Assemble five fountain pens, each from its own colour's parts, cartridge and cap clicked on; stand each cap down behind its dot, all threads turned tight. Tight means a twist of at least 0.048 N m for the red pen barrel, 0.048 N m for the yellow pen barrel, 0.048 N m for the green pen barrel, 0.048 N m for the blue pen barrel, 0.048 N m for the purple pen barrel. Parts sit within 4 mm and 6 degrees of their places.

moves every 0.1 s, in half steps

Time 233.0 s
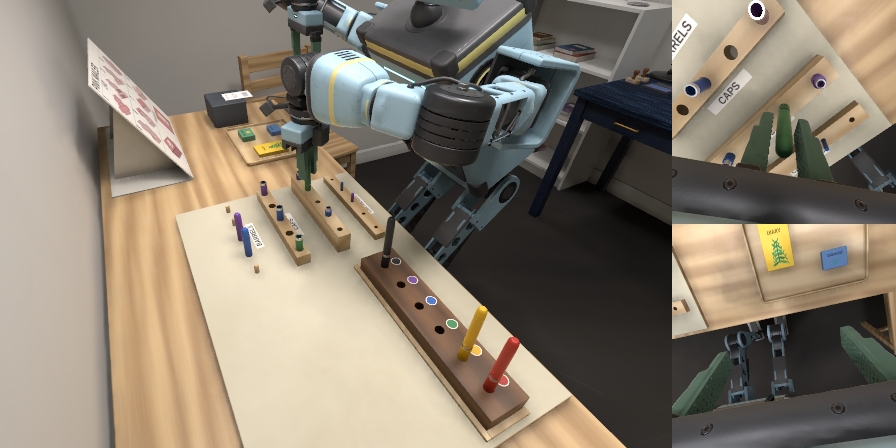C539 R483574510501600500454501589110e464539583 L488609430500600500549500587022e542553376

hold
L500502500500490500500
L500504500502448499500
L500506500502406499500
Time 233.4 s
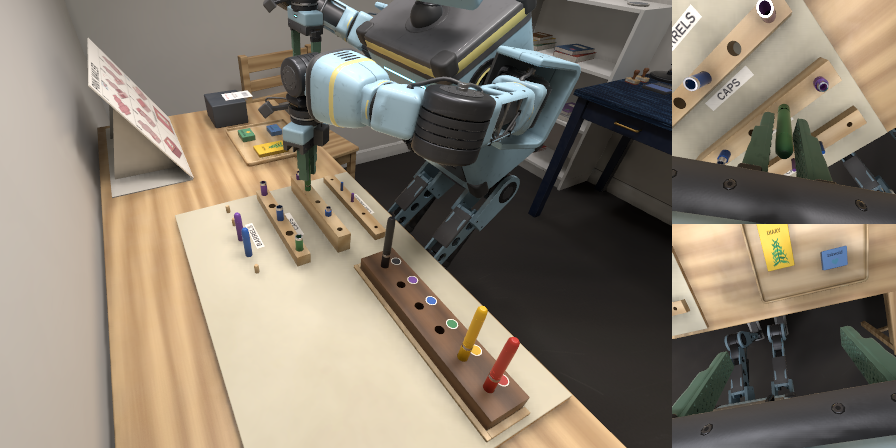C539 R483574510501600500454501589110e464539583 L488609430500600500535500594021e542553376

L500504500500386500500e503488500
L498500501500382500500
L498500501500380500500
L500502500502380499500e501482504
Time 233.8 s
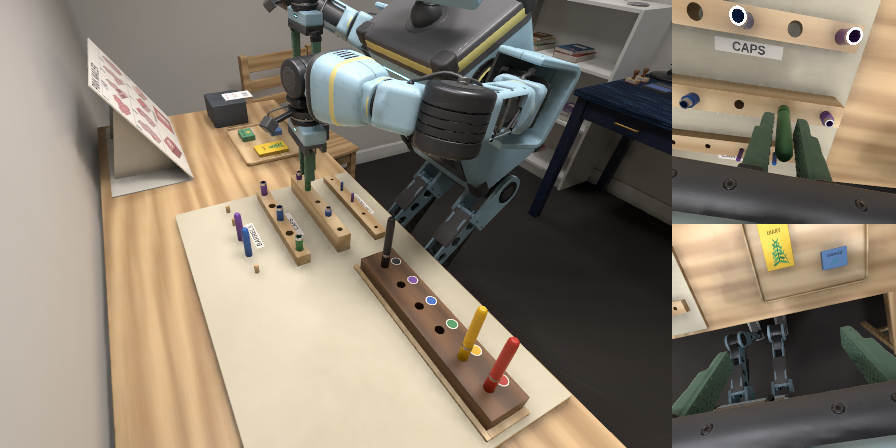C539 R483574511501600500454501589110e464539583 L487610430500600500451500587021e542551377

L500500500502378499500
L500498500500378500500
L500500500500380500500
L500500500500380500500e502484503
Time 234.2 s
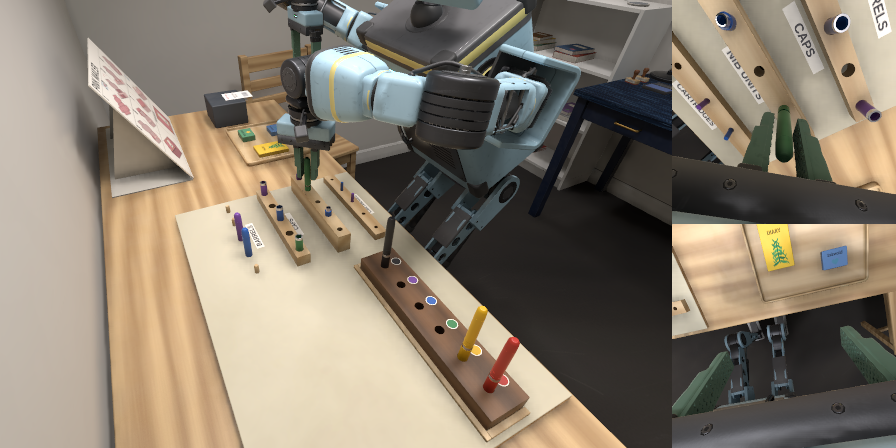C539 R483574510501600500454501589110e464539583 L487610430500600500404500526021e543548377

L500500500502380499500
L500500500502380499500e502484503
L500500500500380500500
L502500499500378500500e504480505
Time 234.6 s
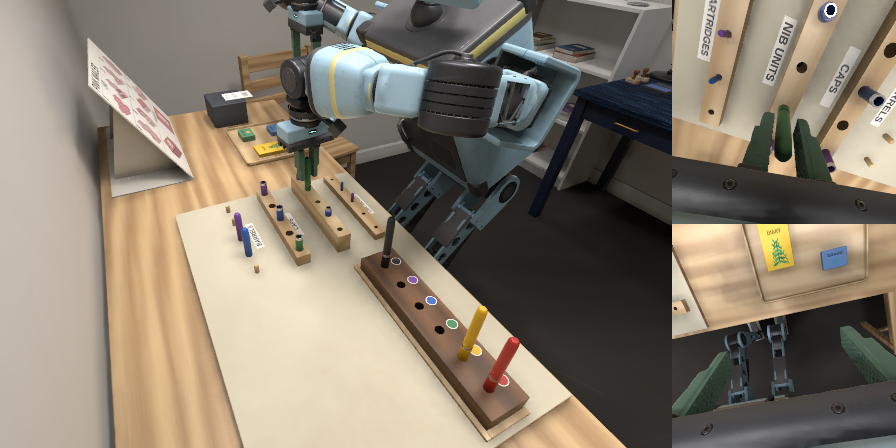C539 R483574510501600500454501589110e464539583 L487610430500600500426500433021e543544378

L500500500500380500500
L500500500502380499500e502478509
L500500500502378499500
L500500500500378500500
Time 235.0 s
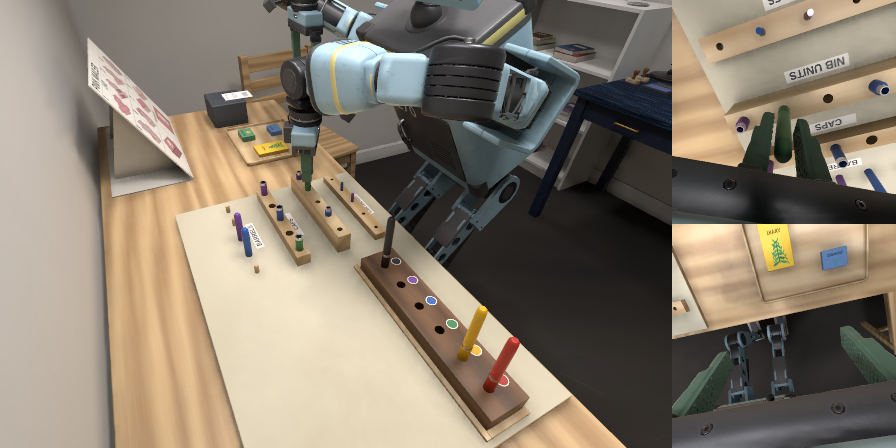C539 R483575510501600500454501589110e464539583 L487610430500600500495500400021e544540380

L500500500500380500500e501474512
L500500500502380499500
L500500500502380499500
L500500500499388498479
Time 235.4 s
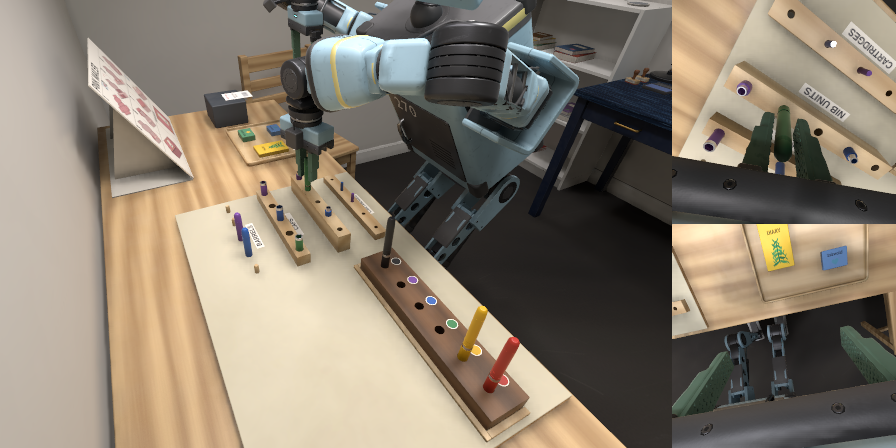C539 R483574510501600500454501589110e464539583 L487610430500600500582500443021e544535382

L500500500499428498500
L500500500500472500500
hold
L500500500500510500500
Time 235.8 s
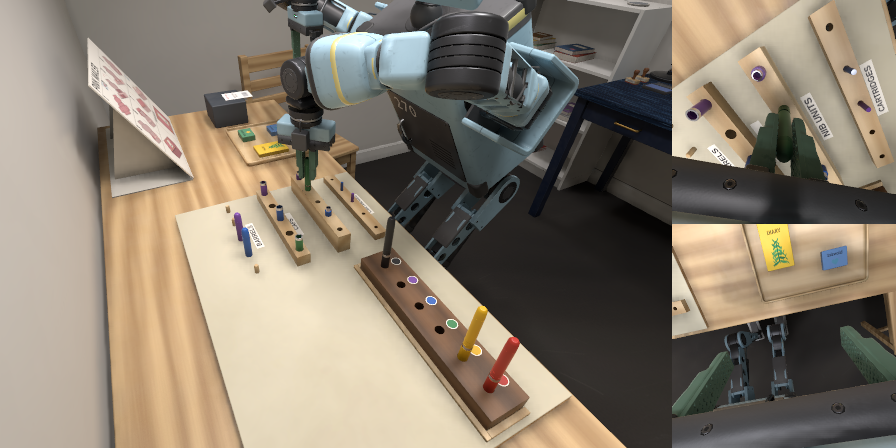C539 R483574510501600500454501589110e464539583 L487610430500600500596500472013e544533383

L500504500500552500500e498508497
L500508500500594500500
L500508500500616500500
L500508500500622500500e497530487
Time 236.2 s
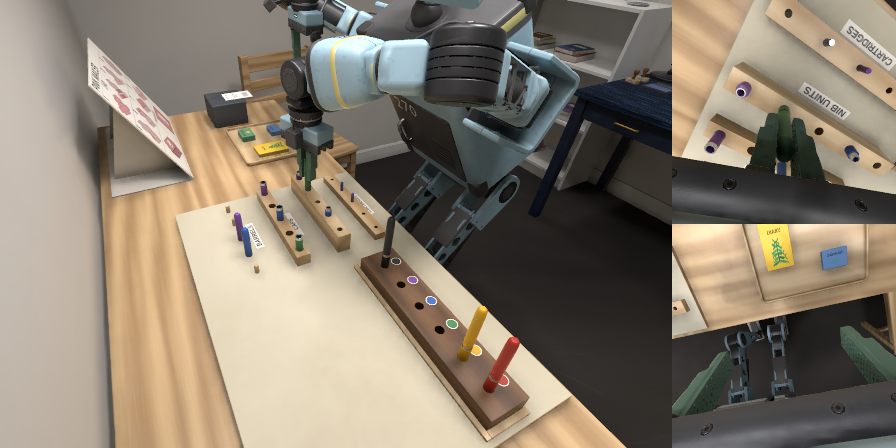C539 R483574511501600500454501589110e464539583 L487610430500600500565500424013e544537381

L500508500500622500500e499526488
L500508500501622502500e498522491
L500508500500622500500e498522491
L500508500500622500500e498524491
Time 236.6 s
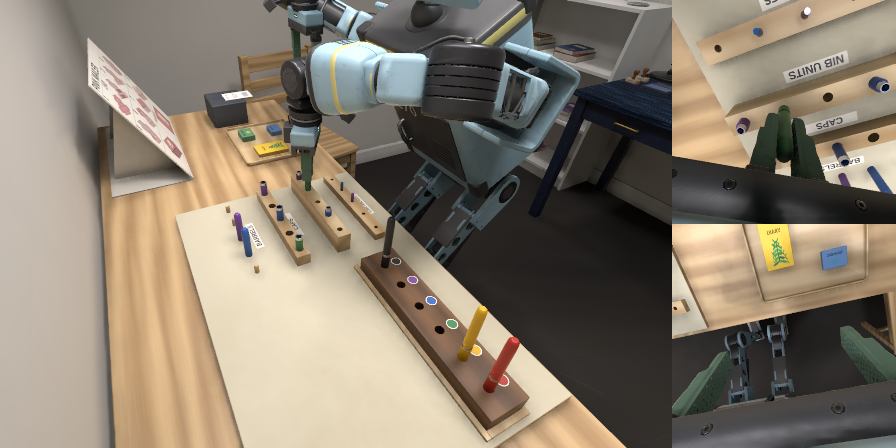C539 R483574510501600500454501589110e464539583 L487610430500600500481500402013e543541379

L500508500500622500500e497526492
L500508500500622500500e498520494
L500508500500622500500e500520493
L500508500501622502500e498522494
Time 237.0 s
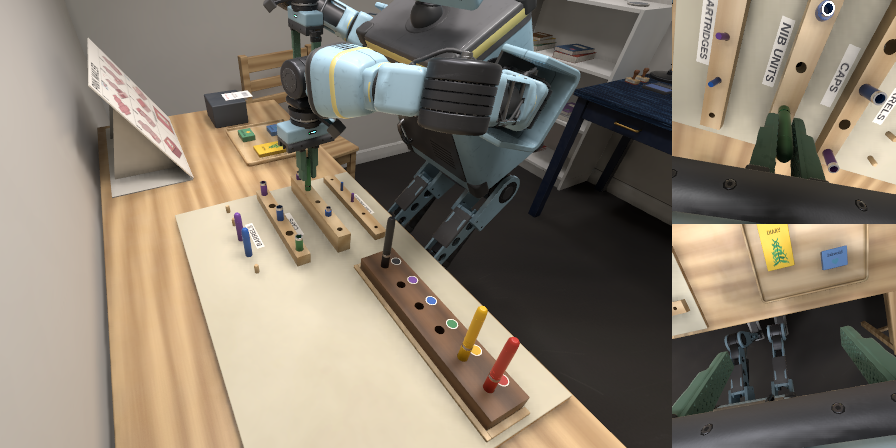C539 R483574511501600500454501589110e464539583 L487610430500600499411500454013e543545378

L500508500501622502500e500522493
L500508500500622500500e498522494
L500508500500624500500e498518497
L500508500500622500500
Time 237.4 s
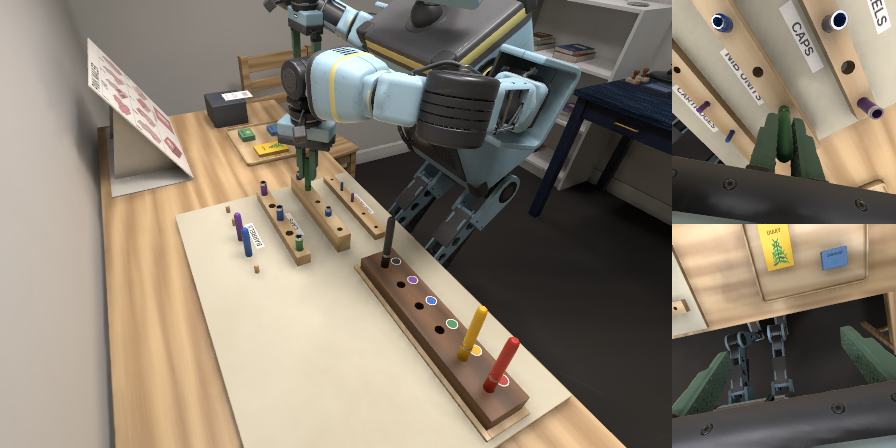C539 R483574510501600500454501589110e464539583 L487610430500600500409500541013e543548377

L500508500500622500500
L500508500500622500500e496518498
L500508500500622500500e501516494
L500508500501622502500e501518494
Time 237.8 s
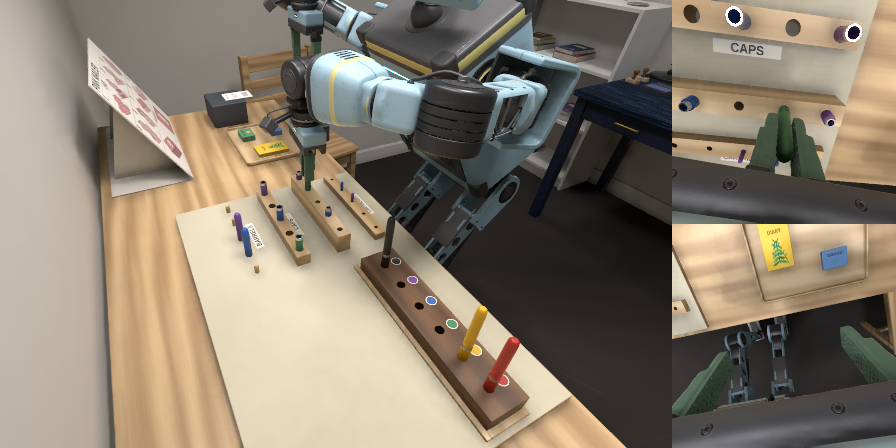C539 R483574510500600500454501589110e464539583 L488610430500600500475500597013e542551377

L500508500500620500500e497514500
L500508500498614501500e497512500
L500508500500574500500
L500508500500528500500
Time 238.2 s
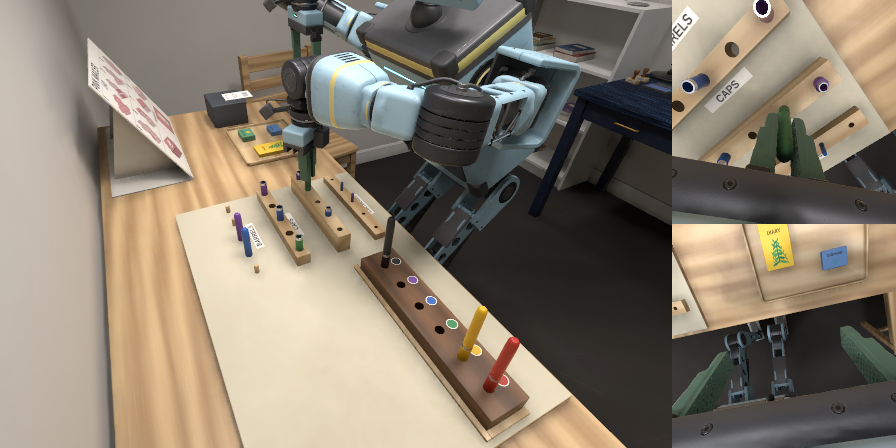C539 R483574511500600500454501589110e464539583 L488610430500600500547500588013e542553376

L500508500500506500500
hold
L500500500
hold
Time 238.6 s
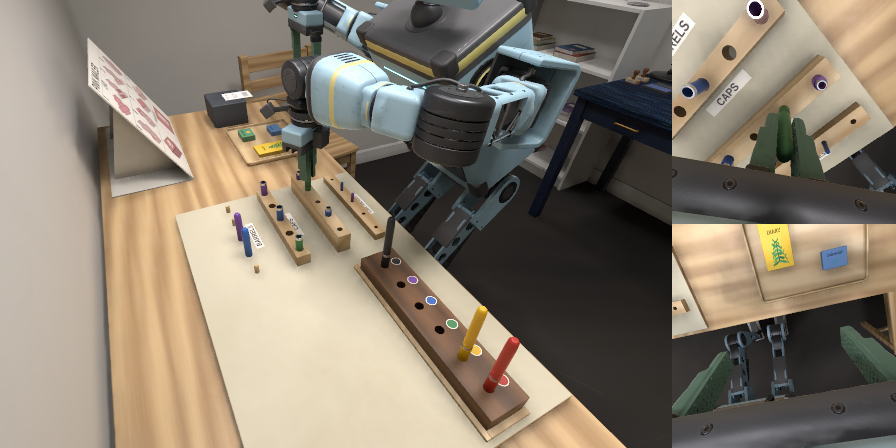C539 R483575511501600500454501589110e464539583 L488610430500600500549500587013e542554376

hold
hold
L500500500500500500510
L500500500500500500508
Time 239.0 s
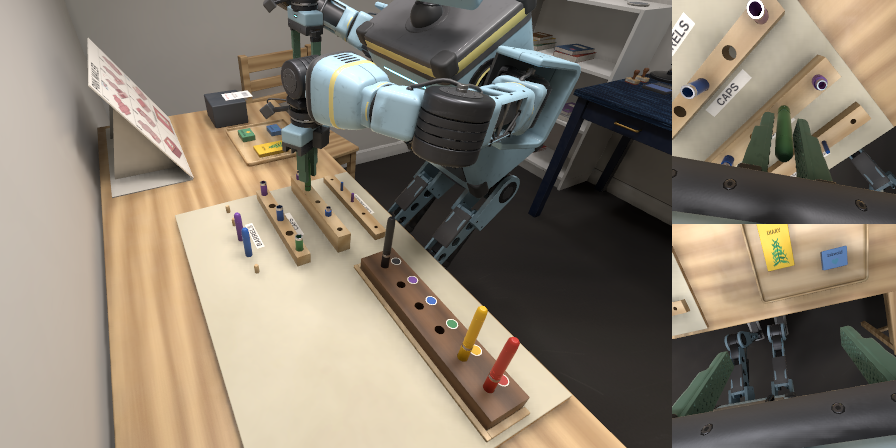C539 R483574510501600500454501589110e464539583 L488610430500600500549500587023e542554376

L500500500500498500500
L500504500500466500500
L500506500502420499500
L498506501502392499500e500490503
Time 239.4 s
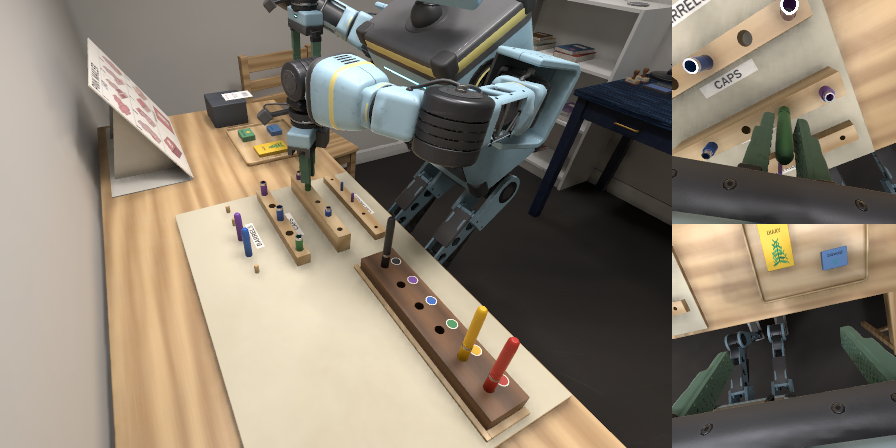C539 R483574510501600500454501589110e464539583 L488611430500600500513500599021e542554376

L500504500500382500500
L500500500500380500500
L500500500502380499500e501490502
L499500498502380499500
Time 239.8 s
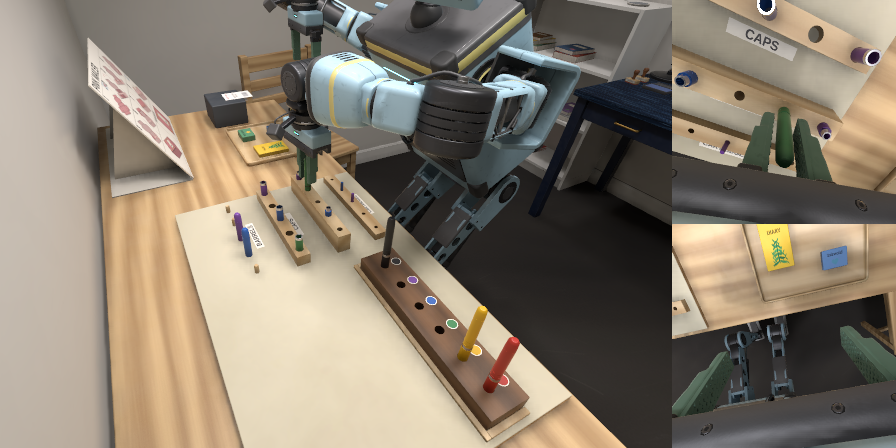C539 R483574510501600500454501589110e464539583 L487612430500600500431500572021e543551377

L500500500500380500500e501482504
L500500500500380500500
L500500500502380499500
L500500500502380499500e501484504
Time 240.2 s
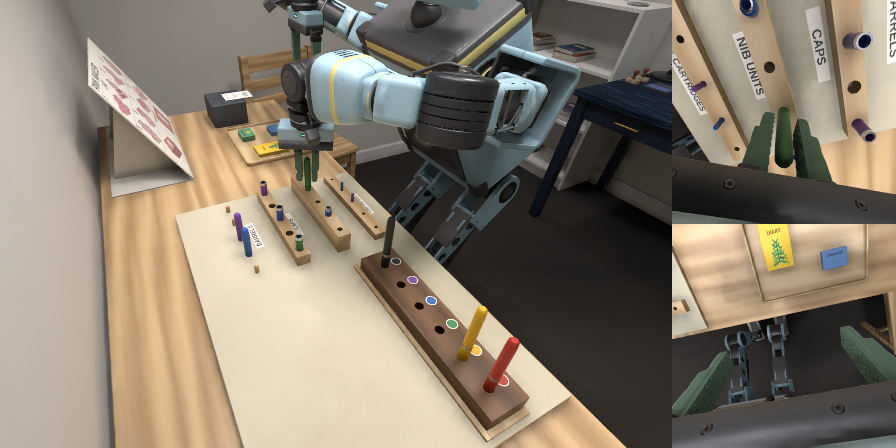C539 R483574510501600500454501589110e464539583 L487611430500600500400500492021e543548377

L500500500500378500500
L500500500500378500500
L500500500502380499500e502480506
L500500500502380499500
